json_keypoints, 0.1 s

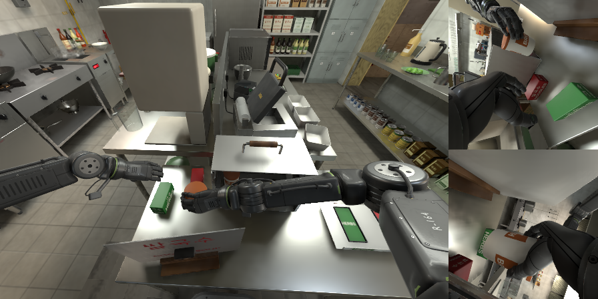R 403 111 192, 65 55 -52, -64 77 0, 61, tips 13 1 105, 18 74 105, 3 75 105, -10 75 102, -23 74 92. L 466 289 189, 45 6 -89, -10 100 2, 50, tips 12 -8 105, 18 -70 106, 3 -70 106, -11 -70 102, -23 -72 92. Base. Camera 136 6 671, 72 4 -70, 5 -100 0
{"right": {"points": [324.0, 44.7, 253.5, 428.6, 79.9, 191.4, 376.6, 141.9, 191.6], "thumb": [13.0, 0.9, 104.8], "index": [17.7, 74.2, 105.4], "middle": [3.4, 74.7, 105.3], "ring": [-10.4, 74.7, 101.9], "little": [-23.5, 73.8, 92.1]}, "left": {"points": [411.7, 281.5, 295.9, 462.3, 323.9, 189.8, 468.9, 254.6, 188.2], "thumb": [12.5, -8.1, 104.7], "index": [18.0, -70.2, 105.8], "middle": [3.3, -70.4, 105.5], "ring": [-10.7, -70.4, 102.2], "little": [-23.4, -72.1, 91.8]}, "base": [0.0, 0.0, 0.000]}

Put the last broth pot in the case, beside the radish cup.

{"right": {"points": [313.7, -17.1, 289.4, 416.9, 16.8, 228.8, 378.4, 70.7, 229.5], "thumb": [11.4, 23.1, 103.9], "index": [17.3, 61.5, 104.6], "middle": [3.1, 67.1, 104.6], "ring": [-10.3, 71.3, 101.9], "little": [-23.0, 74.2, 92.3]}, "left": {"points": [411.6, 281.3, 296.0, 462.1, 323.9, 189.9, 468.8, 254.6, 188.2], "thumb": [12.3, -8.2, 104.7], "index": [18.1, -70.0, 105.8], "middle": [3.3, -70.2, 105.7], "ring": [-10.6, -71.0, 102.1], "little": [-23.3, -72.1, 91.8]}, "base": [-0.1, 0.0, 0.000]}
